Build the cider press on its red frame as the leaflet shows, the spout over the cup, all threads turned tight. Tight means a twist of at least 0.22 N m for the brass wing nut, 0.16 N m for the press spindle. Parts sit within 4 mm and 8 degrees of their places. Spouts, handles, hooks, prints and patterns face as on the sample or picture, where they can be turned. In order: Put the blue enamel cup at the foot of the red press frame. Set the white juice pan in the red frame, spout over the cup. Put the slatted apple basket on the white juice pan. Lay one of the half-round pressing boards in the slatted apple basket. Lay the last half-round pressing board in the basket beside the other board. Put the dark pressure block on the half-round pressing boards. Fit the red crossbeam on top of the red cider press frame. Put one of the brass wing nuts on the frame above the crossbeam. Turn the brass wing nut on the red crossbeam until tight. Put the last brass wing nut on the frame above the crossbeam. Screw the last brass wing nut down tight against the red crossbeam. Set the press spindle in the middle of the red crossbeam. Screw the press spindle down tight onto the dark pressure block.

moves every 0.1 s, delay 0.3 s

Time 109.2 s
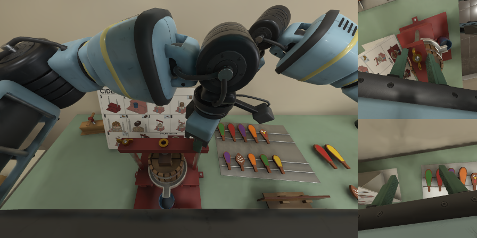C548 R550567358496591542600500509080e610537286 L515571289500600500448500415035e440527298 E500548

L471478506500488500500e470477493
L460486508500484500500e460489493
L452490509500481500500
L447492509500479500500
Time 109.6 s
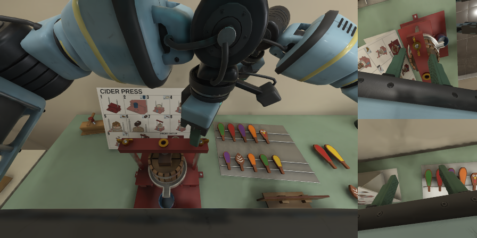C548 R550567358496591542600500509080e609537286 L510560290500600500454500411044e433518295 E500548

L446491509500478500500
L447492510500478500500
L447494512500478500500
L447498513500478500500e455504477
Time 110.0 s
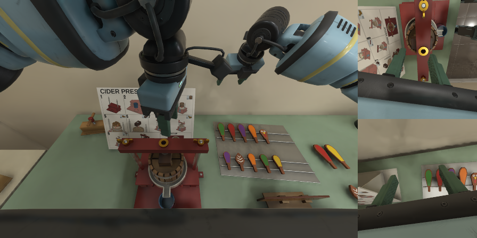C548 R550567358496591542600500509080e610537286 L489556293500600500482500402044e411517290 E500548

L447501515500477501500e458506476
L448504517500477501500e461510476
L450508520500477500500e467511477
L452513522499476500500e469513477
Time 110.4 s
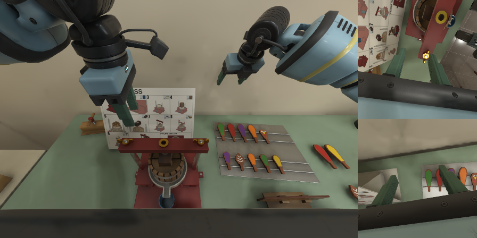C548 R550567358496591542600500509080e610537286 L466554298501600500516500401044e391519281 E500548

L454517524500476500500
L456520526500477500500
L459524527500478501500
L461527528500478501500
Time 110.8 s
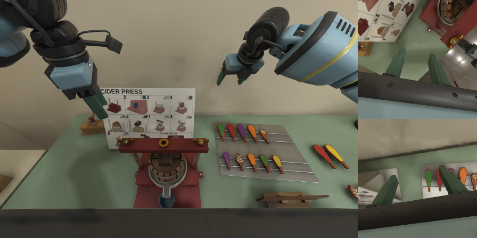C548 R550568358496591542600500509080e610537286 L444558307501600500549499413044e378525271 E500548

L463528529501478500500
L464529529501478500500
L464530529500479500500
L464530529500479500500
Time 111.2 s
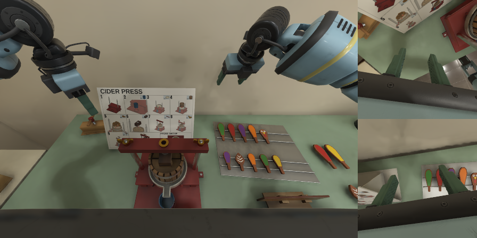C548 R550567358496591542600500509080e610537286 L426569319500600499575499434044e372532266 E500548

L465530530501479500500e501508503
L465529530501478501500e503507505
L465529529501478501500e505509508
L465530529501479500500e507513510
